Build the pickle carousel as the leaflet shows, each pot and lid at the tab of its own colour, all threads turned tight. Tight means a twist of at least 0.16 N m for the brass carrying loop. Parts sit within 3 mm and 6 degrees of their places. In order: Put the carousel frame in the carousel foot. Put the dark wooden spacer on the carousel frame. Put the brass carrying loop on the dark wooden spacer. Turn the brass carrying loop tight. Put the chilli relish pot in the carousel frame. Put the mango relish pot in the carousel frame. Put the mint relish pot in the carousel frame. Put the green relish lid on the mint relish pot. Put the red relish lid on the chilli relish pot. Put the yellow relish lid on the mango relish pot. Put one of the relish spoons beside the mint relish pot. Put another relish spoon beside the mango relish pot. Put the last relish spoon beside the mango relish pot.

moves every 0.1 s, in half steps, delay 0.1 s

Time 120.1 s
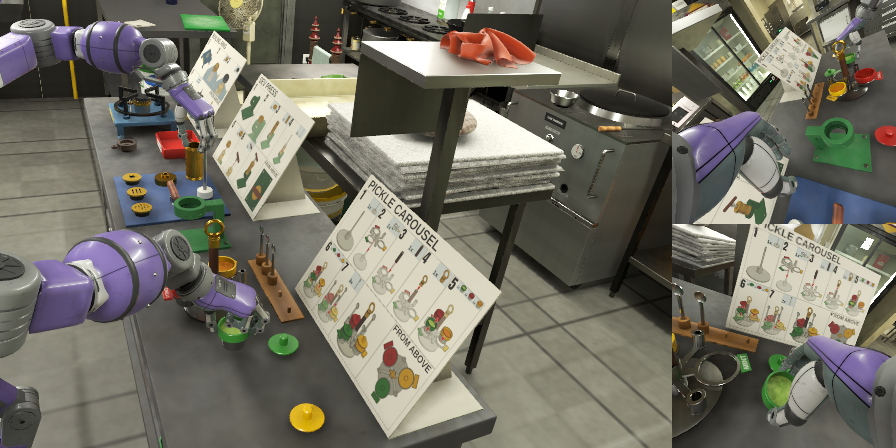C529 R473664451499598521598497520052t515512625i524579625m506579625r490541557e419599369 L428634572500600500408501538033t515477624i524430625m506430625r490460566e332589589

R499430520500470500500t501513499r500501499e493478492
R496454536500468500500e510484509
R491478550500466500500
R489490562500466500500
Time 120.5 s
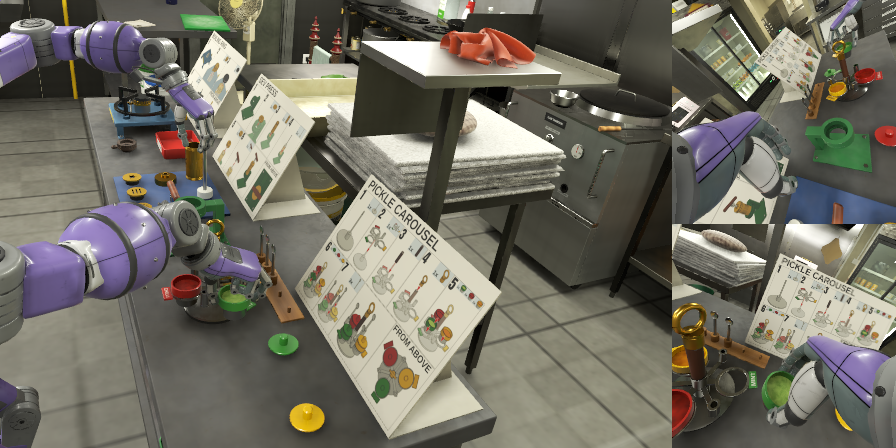C529 R472654458494598520590497543052t515512625i524579625m506579625r490542556e420595370 L428635572500600500407500538033t515477624i524430625m506430625r490460566e332589589

R489498566500466500500
R489502568500466500500
R489504566502468499500
R491512550502476499500
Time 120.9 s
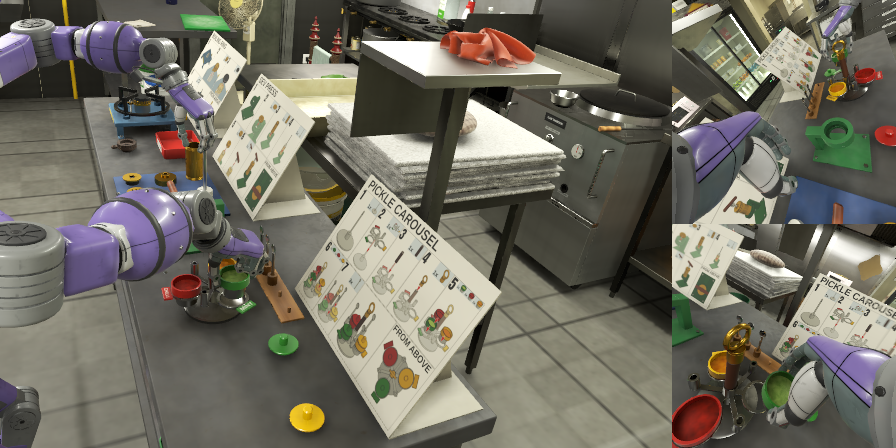C529 R469654472489598518577497564052t515512625i524579625m506579625r490542556e428594379 L428635572500600500407500538033t515477624i524430625m506430625r490460566e332589589

R494528530500486500500
R496530512500492500500e509502514
R499516503
hold
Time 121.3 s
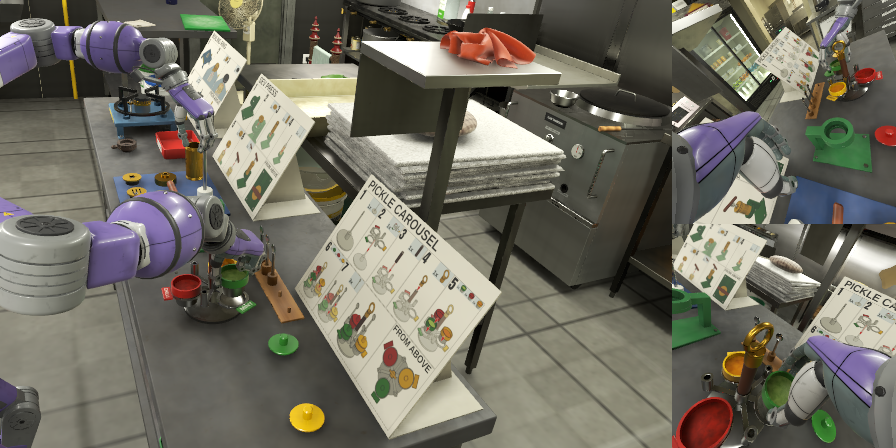C529 R469659476488598517572496570052t515512625i524579625m506579625r490542556e431594382 L428634572501600500408501538033t515477624i524430625m506430625r490460566e332589589

hold
hold
R500508500
R500516500
R498520501498502501500
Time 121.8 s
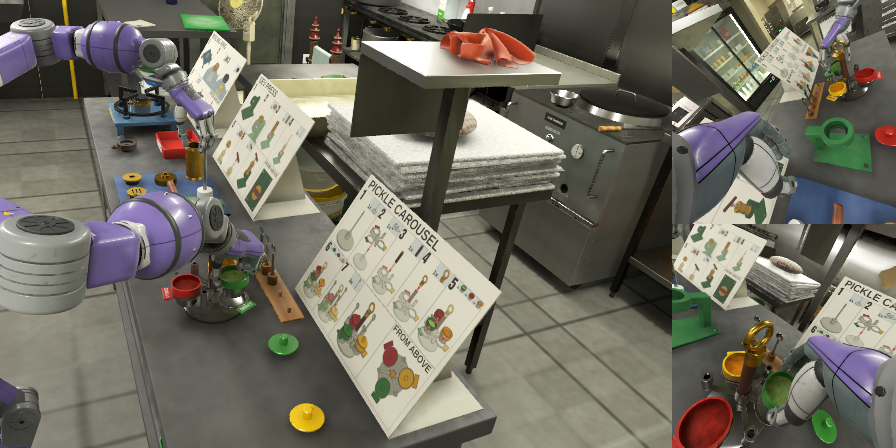C529 R468660476488598517572497570052t515512625i524579625m506579625r490542556e431595383 L428634572500600500408501538033t515477624i524430625m506430625r490460566e332589589

R500518500
R500518500t502513499r500501499
R499518498
R499518498
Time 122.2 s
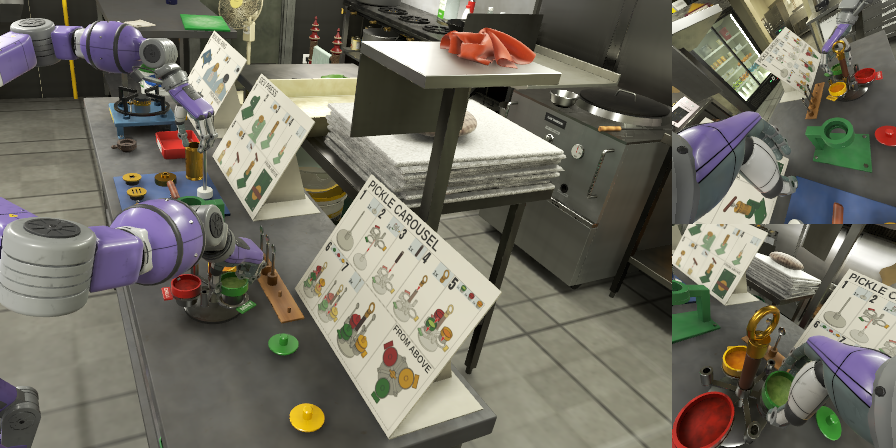C529 R468664476488598516572497569052t515512625i524579625m506579625r490543556e432597383 L428634572500600500407501538033t515477624i524430625m506430625r490460566e332589589

R500518500
R501518502
R500516500
R500510500
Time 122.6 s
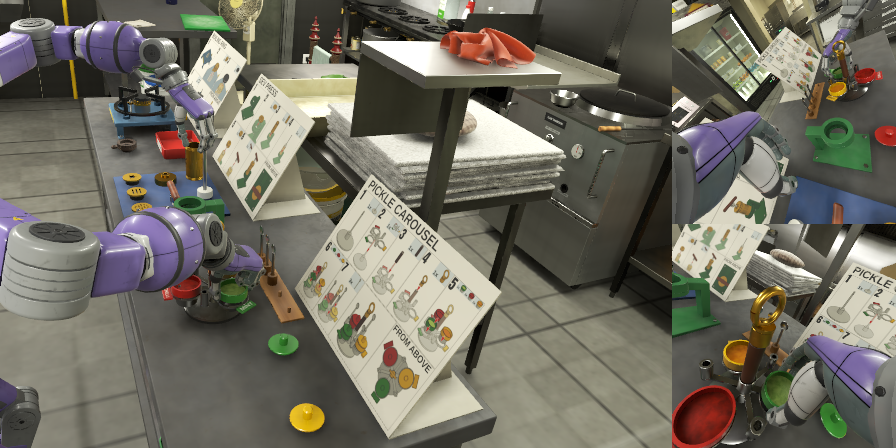C529 R468668476488598516572497569052t516512625i524579625m506579625r490543556e432598384 L428634572500600500407501538033t515477624i524430625m506430625r490460566e332589589

hold
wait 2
R500500500t500506500i499497500m500497500
Rt501500500i500499500m500499500
Rt500499500i500501500m500501500
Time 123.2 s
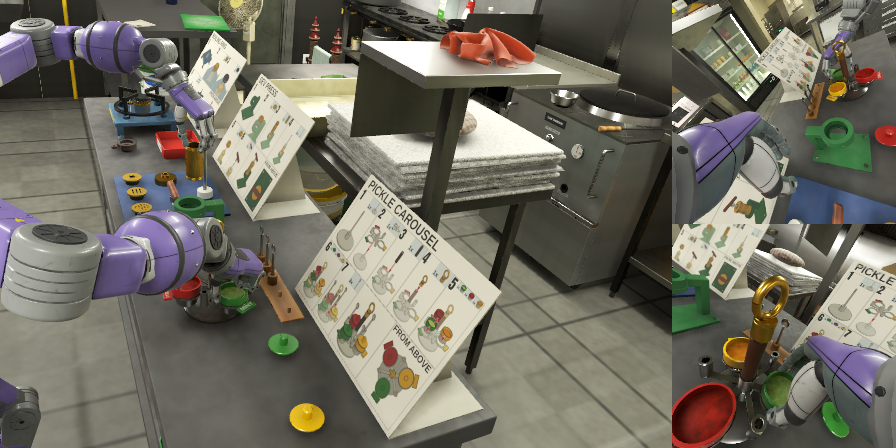C529 R468669476488598517572497569055t516510625i524580626m506580626r490543556e432598384 L428634572500600500407501538033t515477624i524430625m506430625r490460566e332589589

Rt500499500i500502500m500502500
Rt500498500i500503500m500503500
Rt500498500i500503500m500503500
Rt500494500i500507500m500507500r500498504
Rt499496500r500499505
Rr500499505
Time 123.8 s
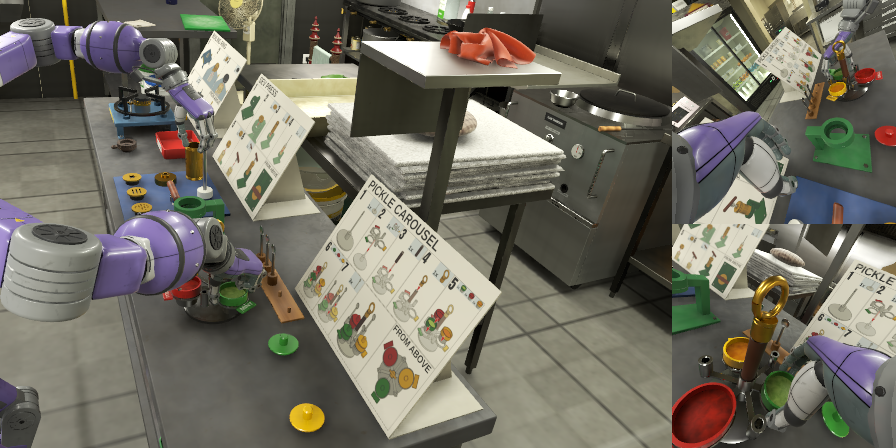C529 R468669476488598517572497569067t516505625i524587626m506587626r490542559e432598384 L428634572500600500407501538033t515477624i524430625m506430625r490460566e332589589

Rr500499506
hold
Rr500499504
hold
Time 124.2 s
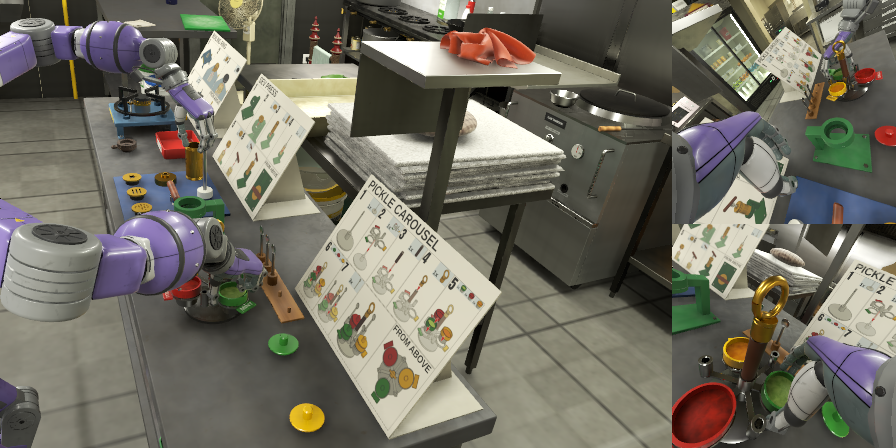C529 R468669476488598517572497569068t515505625i524588626m506588626r490540565e432598384 L428634572500600500407501538033t515477624i524430625m506430625r490460566e332589589

hold
R500480500t500504500i500495500m500494500
R503462497t500509500i500490500m500489500
R520468486497510497500t500510500i500489500m500488500
R539488473492522496500t500510500i500488500m500488500
